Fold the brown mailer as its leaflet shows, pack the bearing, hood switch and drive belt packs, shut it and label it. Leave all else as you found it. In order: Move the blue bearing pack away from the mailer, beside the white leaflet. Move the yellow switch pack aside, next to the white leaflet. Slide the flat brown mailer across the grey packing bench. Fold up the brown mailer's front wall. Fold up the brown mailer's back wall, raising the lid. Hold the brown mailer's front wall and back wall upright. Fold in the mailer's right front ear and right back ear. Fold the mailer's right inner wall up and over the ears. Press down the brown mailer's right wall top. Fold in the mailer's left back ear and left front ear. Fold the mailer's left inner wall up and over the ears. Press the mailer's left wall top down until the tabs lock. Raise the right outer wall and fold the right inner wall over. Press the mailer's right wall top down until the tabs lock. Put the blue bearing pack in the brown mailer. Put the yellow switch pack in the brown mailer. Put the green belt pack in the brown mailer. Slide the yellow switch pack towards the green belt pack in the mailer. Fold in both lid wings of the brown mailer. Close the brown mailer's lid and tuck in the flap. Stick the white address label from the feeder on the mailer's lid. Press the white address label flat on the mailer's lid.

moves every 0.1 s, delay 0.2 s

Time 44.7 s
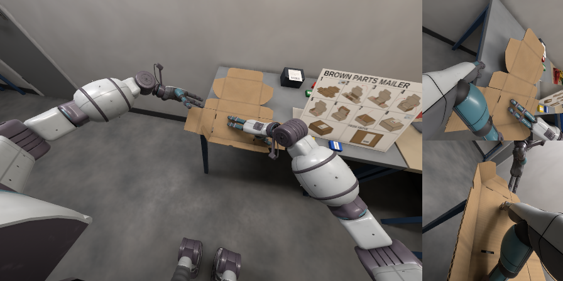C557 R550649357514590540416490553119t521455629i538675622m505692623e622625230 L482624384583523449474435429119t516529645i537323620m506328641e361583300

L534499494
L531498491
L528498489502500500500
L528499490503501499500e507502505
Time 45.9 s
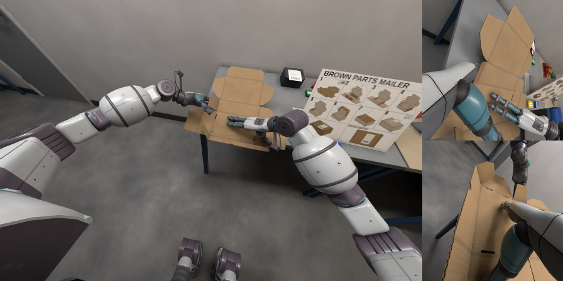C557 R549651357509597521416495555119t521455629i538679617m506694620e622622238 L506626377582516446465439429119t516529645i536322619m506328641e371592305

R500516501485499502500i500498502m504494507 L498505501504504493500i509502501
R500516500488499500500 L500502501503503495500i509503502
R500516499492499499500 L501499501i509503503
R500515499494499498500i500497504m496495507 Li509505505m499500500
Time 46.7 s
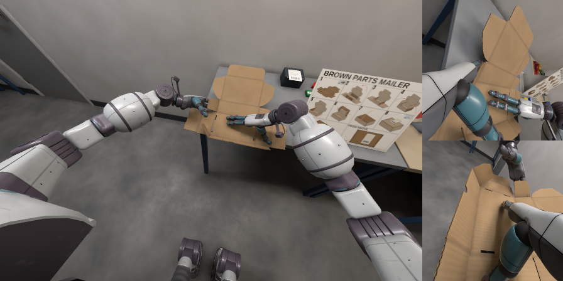C557 R549652357502600500416501555119t522455629i537680616m507700611e620620247 L504628377581511443457445429119t516530645i539322618m506329641e373598302

R500517499496499495500i504494507 L496501501508509496500i502506506m499499500
R500520500495500494500 L492502500512516494500i501505505m501499500
R500521500494500494500 L491503500514518493500i502503503m502499500
R501522499494500494500i501497504m503495508 L491504499514518492500i504503503e517509508
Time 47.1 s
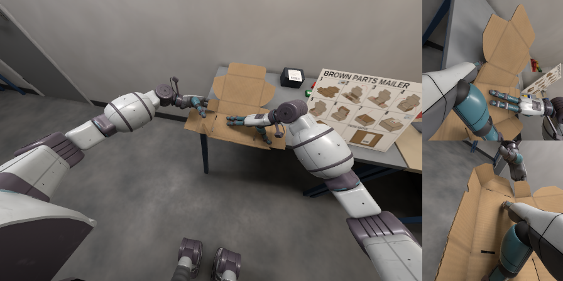C557 R549652357503600500416503554119t522455629i537679617m504699613e620620248 L502629377577512438451450429119t516530645i537323620m504328641e374600302

R501522499494500494500i502496505m505495508 L491507496516517491500i507503503m501500500e517510506
R500521498m506495508 L491509495517516489500i509503503m502502501e516512503
Ri502495506 L492512494518513489500i509501501m503502500
R500520498497499496500i501495507m503495508 L495514494519509489500i507500500
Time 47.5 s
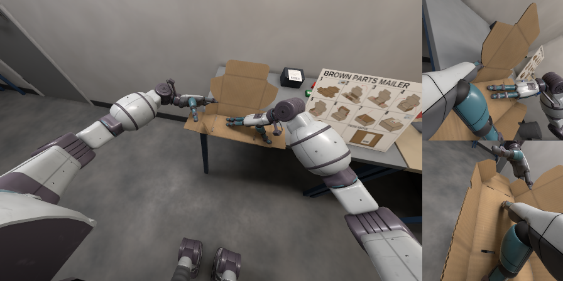C557 R550653357506600497416507554119t522455629i538681615m507699614e620619250 L497632375564518425431470434119t516530645i538324620m505326640e380604304

Rm501495508 L498514494520505490500i504499499m503505502
L501514495520501491500i499499499m503507505
L505512494517496493500i495500500m503507506
L508510492513490494500i492500500m502504505
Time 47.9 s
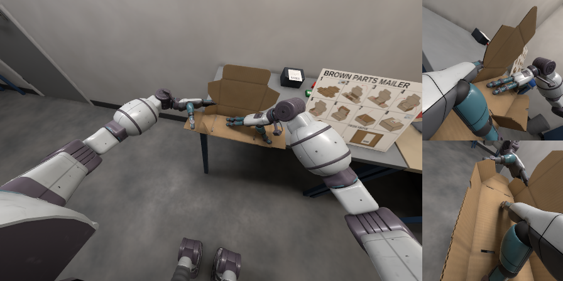C557 R549653357506600497417507555119t522455629i539681616m508699614e619619250 L494638372561530426423497436119t516530645i542322619m506327639e383609301

L511507489508485495500i492500500m501505505
L514505489504482497500i495501500m500502502e482510465
L515502490500480498500i501501500m499501501e482506468
L517501491497479497500i508501501m499500500e484505471
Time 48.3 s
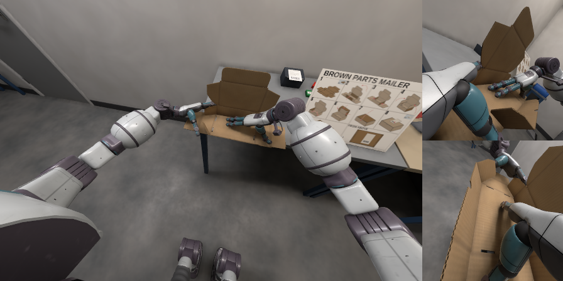C557 R550653357506600497417507555119t522455629i539681616m507699614e619619250 L499641370575535444437513423119t516530645i532321618m507329642e380616289

L518500492494479497500i510501502m499500499
L516499493493481497500i509502503m499499498
L511499496496489498500i509503504m500499498
Li507503504
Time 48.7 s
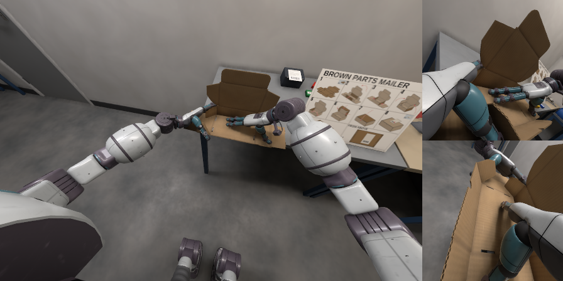C557 R550653357506600497417507555119t522455629i539681616m507699614e619619250 L506641367590530468464510407119t516530645i538322618m506328641e372617278

Li503503503m501501500
L506501499501499500500t503499501i499498498
Lt503496502i496496495m500501502
L505501500t503496502i496498497m500500501
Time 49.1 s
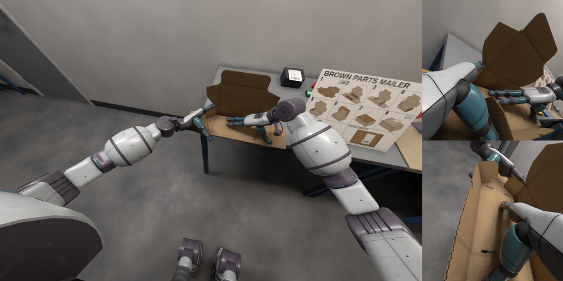C557 R550653357506600497416507554119t522455629i539681616m508699614e620619250 L507640367592528473469507405119t513531644i541324621m506328639e370616276

L504501502500499502500t502499501i501502502m499500500
L503500504498499503500t503500501i504503504m500500499
L503500506497499503500t502500500
L502500506497499504500t502502499
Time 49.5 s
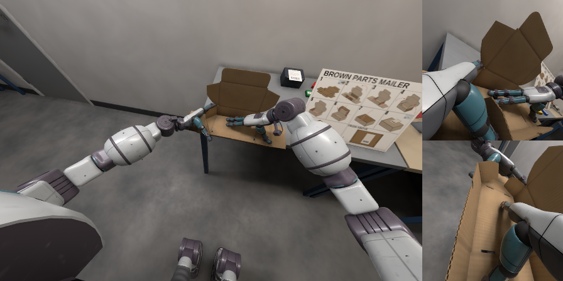C557 R550653357506600497416507554119t522455629i539681615m508699614e620619250 L507640367591529471468507405119t511530644i537321617m505327640e370616277

L501500506497500504500
L500500506497501504500t504497502i498512512m500510505
L500503505i496516515m500512506
L501505504t505497502i496516514m500511505
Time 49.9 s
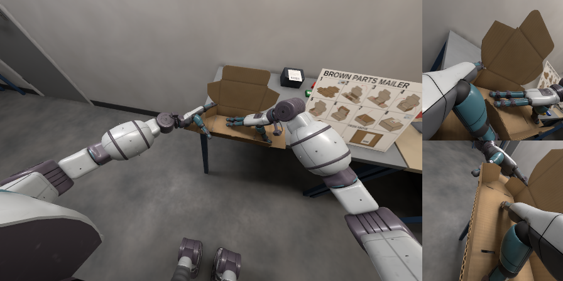C557 R550653357506600497416507554119t522455629i539681615m508699614e620619250 L507639369590532471469501405119t511531643i540322619m506327639e367610283

L502507502t505497502i497512510
L502507501i498509507
L502507501t504496501
Lt503497501
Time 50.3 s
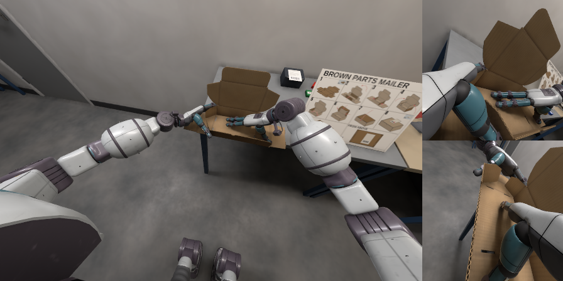C557 R550653357506600497416507554119t521455629i539681615m508699614e620619251 L506640370590533470469500405119t517531643i536337633m506340645e367608284

Lt502499500i499503502
Lt501500500i494519510m500526507
Lt501501498i494518510m500527507
L502505500t501499499i496513508m500520505
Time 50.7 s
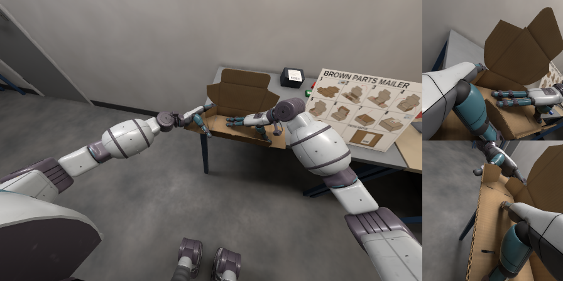C557 R550653357506600497416507554119t521455629i539681615m508699614e620619251 L506641370589533470468500405119t520532643i536339634m506340645e367609284

L502505498t500496500i499506503
Lt499494503i501504502
Lt498493504i501505502
Lt498493503m500513503
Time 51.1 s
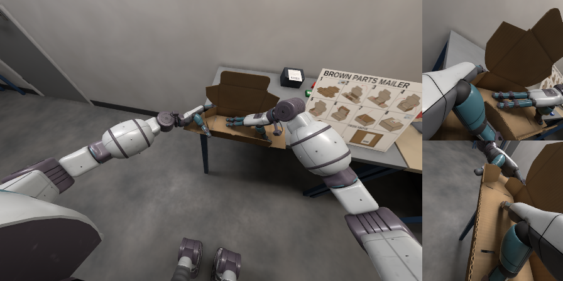C557 R549653357506600497416507554119t522455629i540681615m509699614e620619250 L506641370590533471469501405119t521534640i531350641m506355649e367609284

L502506497t498494502
L502508497t499494503m499514503
Lt499494503i500505503
Lt498493503i500505503
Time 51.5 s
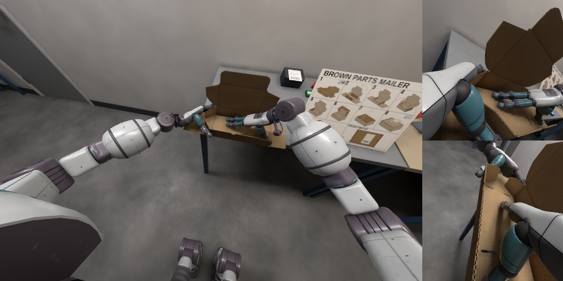C557 R550653357506600497416507554119t522455629i540681615m509699614e620619250 L506641370590533471469501405119t519528642i532351641m506355649e367609284

Lt498492503m498515503
hold
hold
Lm498515504
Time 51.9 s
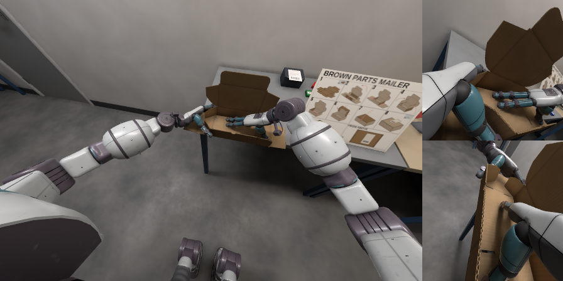C557 R550653357506600497416507554119t522455629i540681615m509699614e620619250 L506641370590533471469501405119t519526644i533351641m506355649e368610284

hold
L502507497
hold
Lt498495503i500506503m498516504
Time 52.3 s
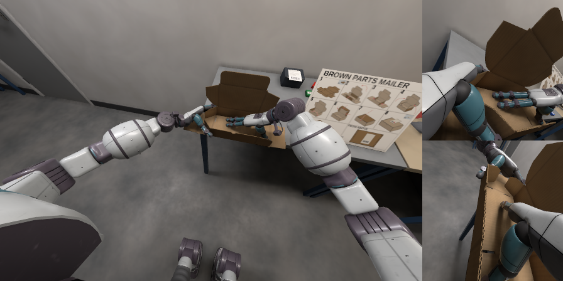C557 R550653357506600497416507554119t522455629i540681615m509699614e620619250 L506641370590533471469501405119t519525644i533351641m506355649e368610284

L503507499t498494503
L505507499
L506507500
Lm497514503
L505507499t500493503
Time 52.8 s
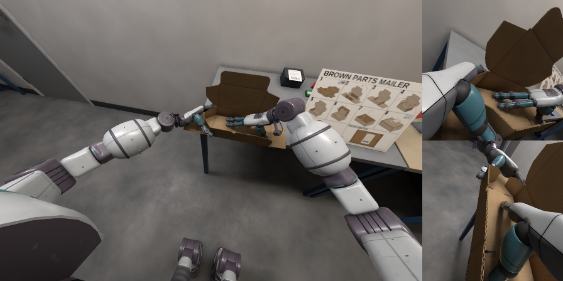C557 R550653357506600497416507554119t522455629i540681615m508699614e620619251 L507641371590533471469502405119t518525645i533353642m506357650e368610284

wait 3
L504507499t500490504i500503502m498514504
Lt500488505i500504502
L504507499t500482506i500508505m498518506
Lm498518505
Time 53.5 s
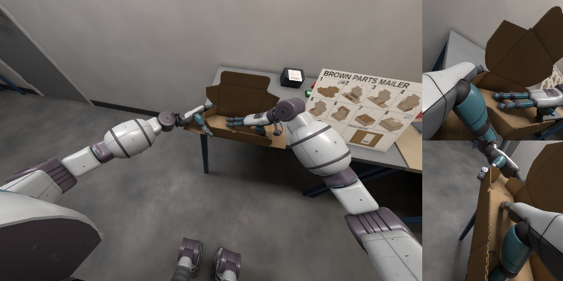C557 R550653357506600497416507554119t522455629i540681615m508699614e620619251 L507641371590533471469502405119t518525645i533355643m505359650e369610285

hold
Lt499484505
hold
R500519499t500503502i493480520m497476526
R500512500t500507505i490455534m497436538 Lt500482506
R502502502t500509509i491458532
R508491502t500512511
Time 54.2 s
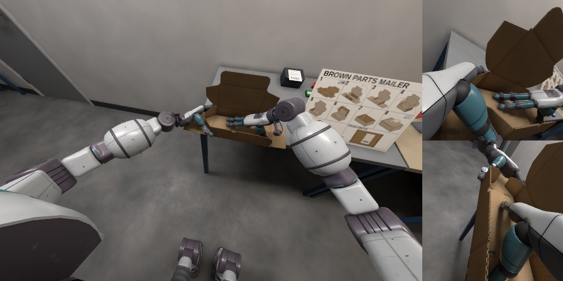C557 R549653357506600497416506554119t521455629i539680617m508697616e620619251 L507641372590533472470502405119t518525645i533355644m505359652e369610284

R511482500t500511509i497476513m500465515 Lt499483505
R508469498493504494500t500511507i499487507m500478508
R502456494495508498500m500490504
R497451486497514503500i500498501m500497501
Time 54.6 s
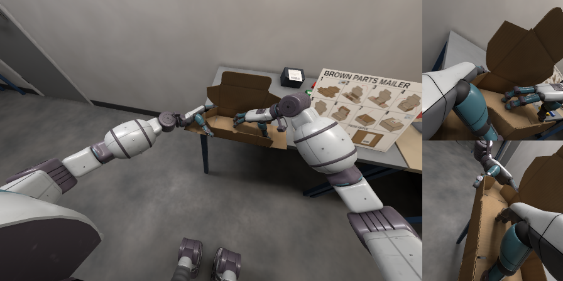C557 R550644357504600498416505554119t521467640i530640648m506645649e621617252 L508641371590533472469502405119t520526645i534356645m505360652e369610284

R494455478498520507500t500503501 L500507499
R492465480498525509500t500502501
R492475487498529508500t500503502
R492486495498530507500t500504503e489515489
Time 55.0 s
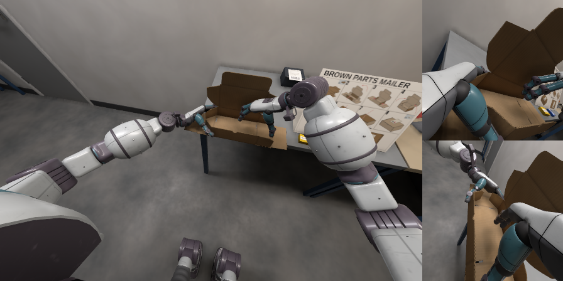C557 R549625351499600494428504569119t521476646i530634651m506635652e624614251 L508641371590533472469502405119t520525645i534357645m505361652e369610284

R493492501499529506500t500504501i500497501m500498500e484517494
R493497506499528505500t500511503i500493503m500496501e481517499
R494499510499527504500t500501500i500501500m501500500 Li498506502m498517503
R495499516499524503500t500504501i500499500m500499500
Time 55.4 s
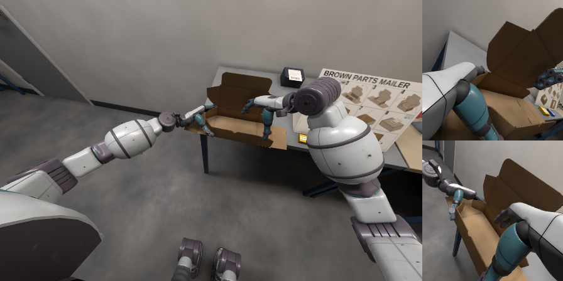C557 R545616348486599496464499593119t521480648i530634651m506635652e620620247 L508641371590533472469502405119t520525645i534357645m506361652e369610284

R496499521499521503500t500496499i500504498m500502499
R498499527499518502500t500498500m500502500
R499499532500515502500t500497500
R500498535500513501500m499503500
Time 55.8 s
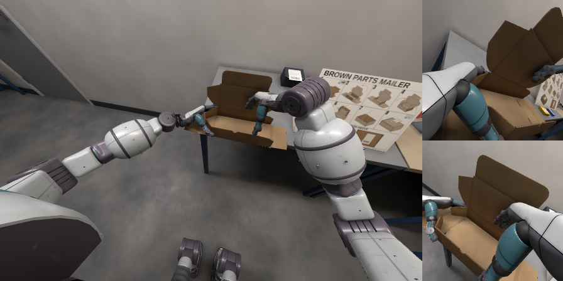C557 R543615354479598500500499600119t521485649i530632652m506633652e611625251 L508641371590533471469502405119t521525645i534358645m506361652e369610284

R502498529500512501500m499505499 Lt495484505
R507498499501507500500m499506498
R514498467m499507498
R520498452501501500500
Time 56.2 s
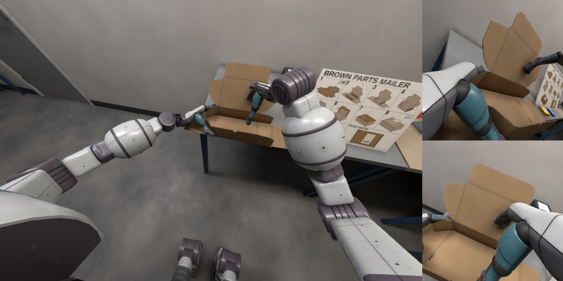C557 R542614367476597504521501598119t521482649i530634651m506631653e603625260 L508641371590533471469502405119t523525645i534356644m506360652e369610284

R522502453500502501500
R528511466500505503500m500499500 Lt496482506i499505503m497518504
R535520480501508505500m500498501
R540528491502511507500m501497501
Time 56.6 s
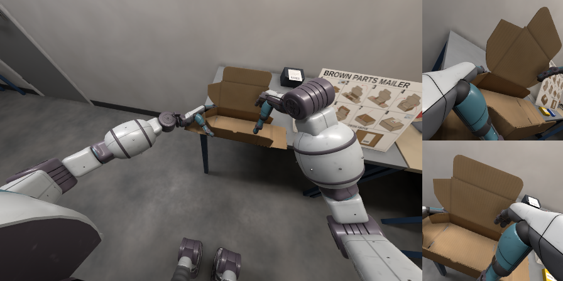C557 R550613351476597507524499597119t521482649i530634651m505638651e610628246 L508641371590533472469502405119t520525645i534358645m506360652e369610284

R542533498503514508500
R537537499504515510500e495512449
R529538499506515512500e487515448
R519534504507512513500 Lt497483505
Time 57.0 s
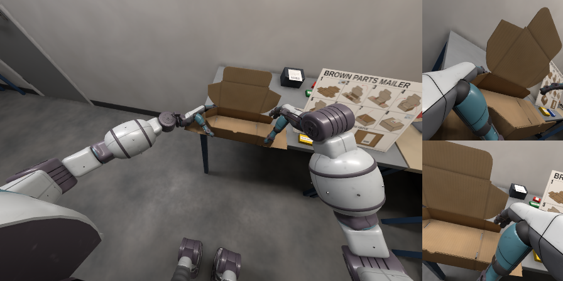C557 R566623346468594515540499592119t521481649i530634651m506635652e613632224 L508641371590533472469502405119t520526645i534357646m506361653e369610284

R512527511508509512500
R507516521507504510500 L500507499t498482505
R503508527505497507500
R497503525503490505500
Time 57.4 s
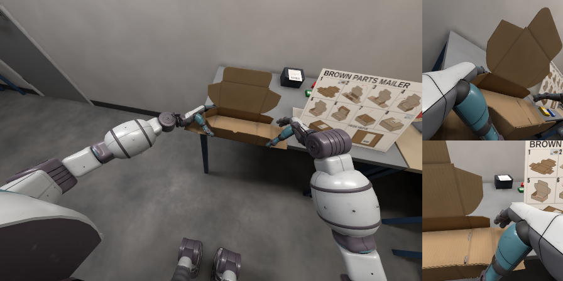C557 R574636349455584530555500583119t521481649i530634651m506635652e606638208 L508641371590533472469502405119t520525645i534357646m506361653e369610284

R492502519502484504500 Lt497484505
R488501515502478503500
R488500512502477502500t502502501
R492500508501485502500
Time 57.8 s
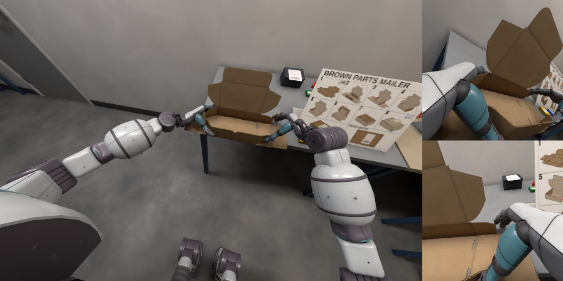C557 R573638358444579527544501590119t520480649i530634651m506635652e610636214 L508641371590533472469502405119t521524645i534358646m506361653e369610284

Rt503505502
hold
Rt503506502
Rt502504502i500499501m500498501
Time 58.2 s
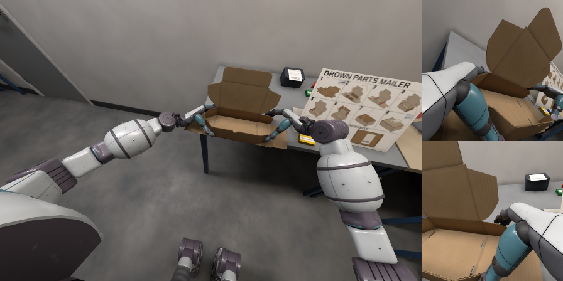C557 R569638361438577514522500598119t520478648i530634651m506635652e617631219 L508641371590533472469502405119t521525645i534358646m506361653e369610283

R499500500501501499500t502503501i500496503m500494502
R498499498502502498500t501502501i500492504m500491502
R498499497502502497500i500490503m500490502
R498499497502502497500i500489502m500490501
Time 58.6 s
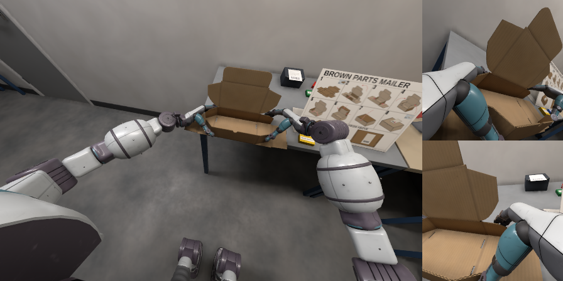C557 R569637360438577515522499597119t520479649i530633652m506633653e617631219 L508641371590533472470502405119t521525645i534358646m506361653e369610284

R498499497502502497500i500490500m500490500
R499499497502503497500i500502500m499489500
R499499498m499489500
R499500498501502498500t501507502i500496500m499500500
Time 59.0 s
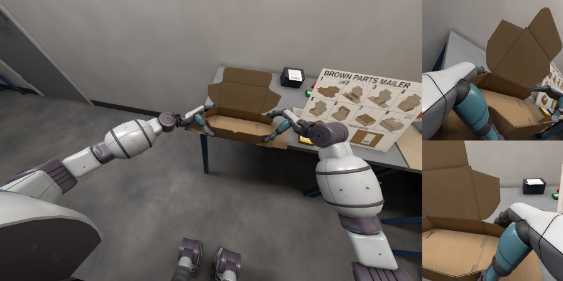C557 R569637359442579519525495597119t521481649i530620655m506620655e616632216 L508641371590533472469502405119t521525645i534358646m506361653e369610284

R499500497502502497500t501517505i500486501m501500500
R498499496502502497500t501526505i500482501m501497499
R498499497502502497500t501526504i500484501m501493499
R498500498502502497500t500522504i500477500m500488499 Lt496483505
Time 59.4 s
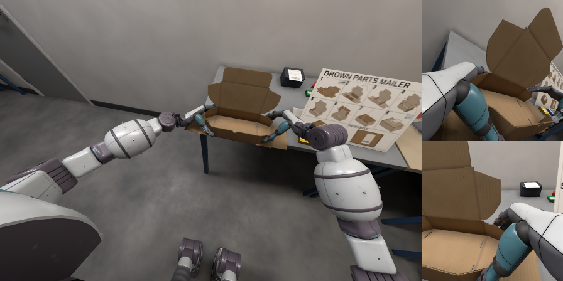C557 R569636358445580523527491596112t521484650i530618655m505616655e615633214 L508641371590533472469502405119t521525645i534358646m506361653e369610284

R499500498503502497500t500520503i499476498m500489499
R498500498t501517502i500479498m500491500 Lt496484505m497518503
R492500500501501497500t502515500i500483498m500493500
R486500503501500497500t502513499i500485499m500494500
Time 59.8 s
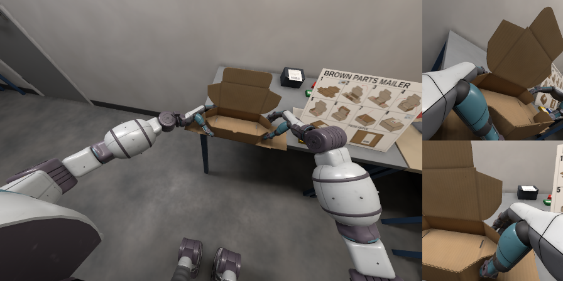C557 R569635357449582527530487595078t520505655i530605655m506603654e613634212 L508641371590533471468502405119t521525645i534359646m506361653e369610284

R482500504500499497500t502513498i500488499m500494500
R481500504500499497500t502512497i501488498m500493499
R480501504500499497500t502518495i502479497m500483498
R480501504500498497500t501507498i502496500m499500500
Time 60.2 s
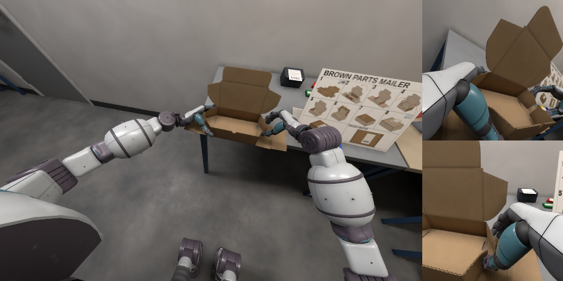C557 R565635357453584528530485594052t521522655i528593654m506595653e610636214 L507641371589533470468502405119t520526645i533357646m506361653e369610284

R483501503t501499499i502501500m500506501 Lt502487504i497514505m500516502
Rt501493501i502504500m500511501
Rt502490502i503504501m500506501
R492501501t502490502i503504501
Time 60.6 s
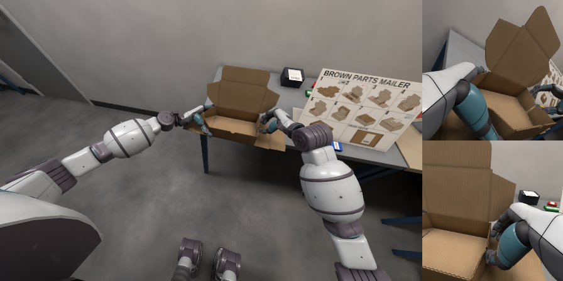C557 R561635359457586529530483594035t520534651i527590654m506590653e607637217 L506641371589533470468501405119t519527644i532357645m506361653e369610284

Rt503492501i502503500
R490501500i502501500
R487501498500498501500t503497501i503499501m500498501
R485501498m500497500
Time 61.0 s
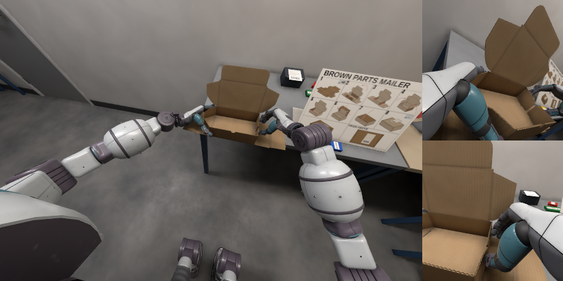C557 R560635358457586529530484594049t518526652i527595654m506596654e607637217 L506642371590534471469502405119t521527644i532357645m507361652e368610283

R483502499t504501501i504499501m500499500
R482502501t504504500i504495500m500499500
R482502502t505507499i505491499m500499499
hold
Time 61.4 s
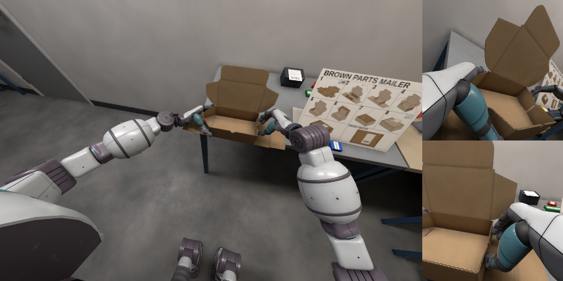C557 R559634358458586529531483594050t517526653i525598655m506594655e605638216 L506642371590534471469502405119t520527644i532357645m507361652e368610283

Rt506505500
Rm500499500
hold
R489502501i504488499
R497500501500495501500t506498501i504491500m500503501
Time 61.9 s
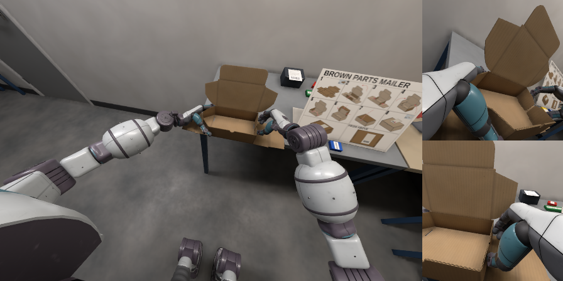C557 R557634358459586529532484593047t515530652i524602654m506593654e604639217 L505642372590533472469502405119t520527644i531357645m506361652e368610283

R508498499500495500500t506487502i505499501m500509501
R522494496499492497500t505480501i505505500m500511500
R532491492499489494500t503481500i504508500m500511500
R536492487502483491500i503506500
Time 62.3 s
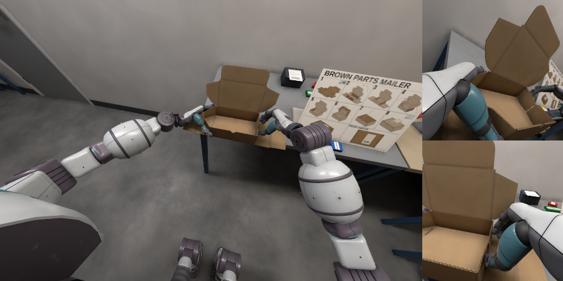C557 R560634357458587527529484595056t520523653i526600655m506599655e607638216 L507642371590533471469502405119t521527644i532357645m507361652e369610283

R533496482506476490500t500496500i501502500
R530497479509471490500
R528499477510469490500
R527500477510469490500t500501500
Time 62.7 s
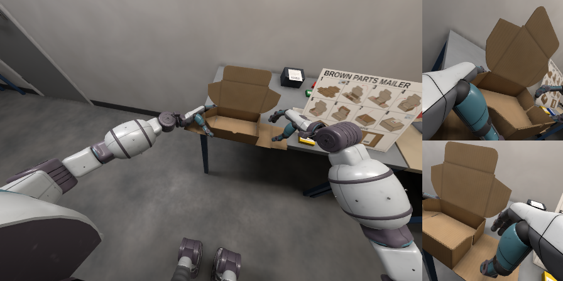C557 R574631350465591521498477597078t521508653i530607655m505607655e627624211 L508642371590533471469502405119t522527644i533357645m507361652e369610283

R526500478510470491500
R526502479510471492500e524465488
R526505478510472493500e513480488
R526512478512475497500
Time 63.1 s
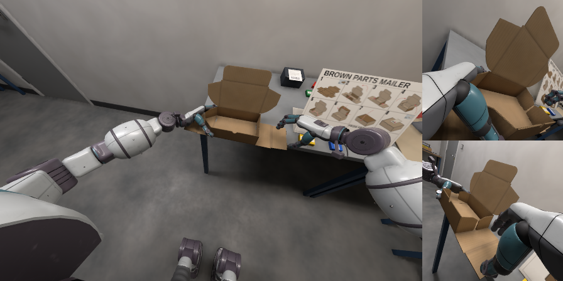C557 R585631340470593520453467582078t521509653i530607654m505607655e646603202 L508642371590533471469502405119t522527644i533357645m507361652e369610284

R525525479514481505500 Lt498487504
R526538480515486513500
R526549480516490519500
R523555483516493523500
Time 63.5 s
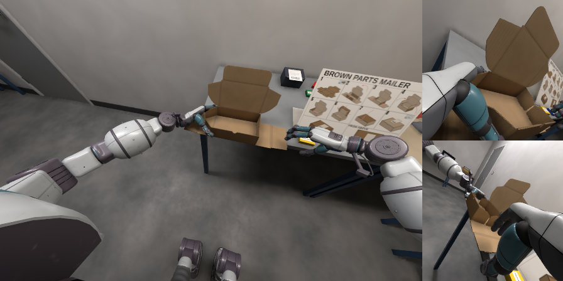C557 R595636332465590527431456557078t521509653i530607654m505607655e646601195 L508642371590533471469502405119t522527644i533357645m507361652e369610284

R515557488515496523500
R505554495514499521500
R491547503511501517500e459534522
R479537508508504513500e464526518
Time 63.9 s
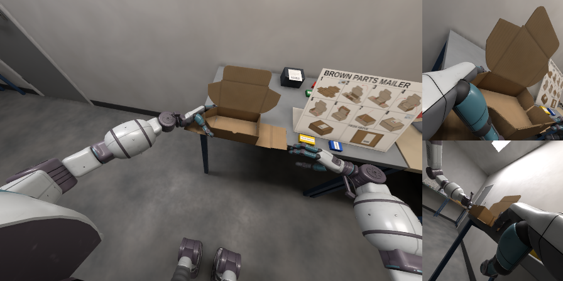C557 R603658325434562542447421533078t521509653i530607654m505607655e625624193 L508642371590534471469502405119t522527644i533357645m507361652e369610284

R470522512505506508500e468521506 Lt497487504m500516503
R468511511502506504500
R480504506
hold
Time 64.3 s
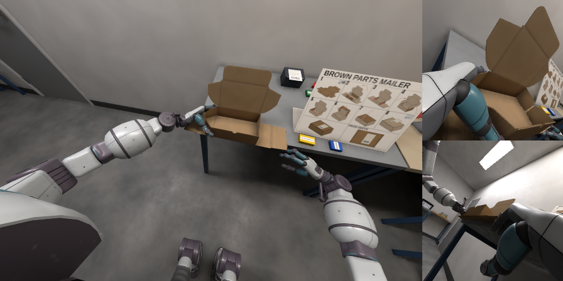C557 R594670329427544553464410526078t521509653i530607654m505607655e609637200 L508642371590533471469502405119t522527644i533357645m507361652e369610283

hold
hold
R498492501t500502500i500498500m500498500
R495483502499501499500t500506500i500494500m500494500
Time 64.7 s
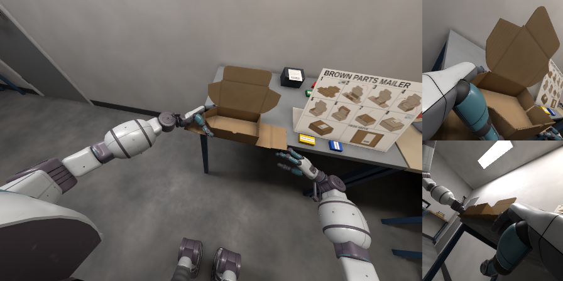C557 R591671330428544554465410526078t521509653i530607654m505607655e605639199 L508642371590534471469502405119t521527644i533357645m507361652e369610284

R495478503499501498500t500509500i500491500m500491500
R495476502498499497500t500511500i500489500m500490500
R495470503496497495500t500504500i500495500m500499500e520487492
R494464503495496493500t500505500i500497500m500498500e528481493
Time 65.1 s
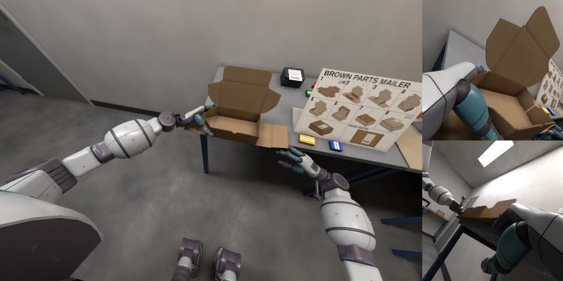C557 R589663331430546554463411528063t521516653i530600654m505600655e606638196 L508642371590534471469502405119t521527644i533357645m507361652e369610284

R494461503495495491500t501513498i500492499m500495499e532477498
R493463504494494490500t501522496i500486498m501491498e534475504
R492464506493492489500t501522495i500484497m501490498e536473511
R491464507493491489500t499493502i500504501m500500501e537470518
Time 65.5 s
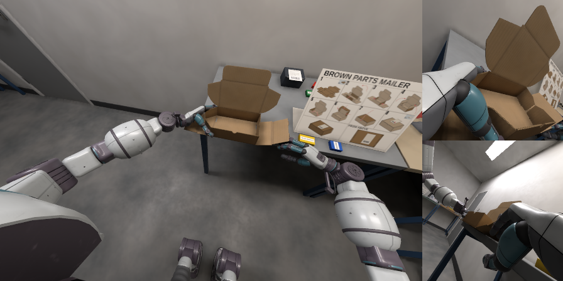C557 R586649332433558546451419532044t522527652i530591654m506594654e617631194 L508642371590533471469502405119t521527644i533357645m507361652e369610284

R489463509493490487500
R488464511492488485500t499485503m499506502
R485468513492488483500
R483473514492488481500
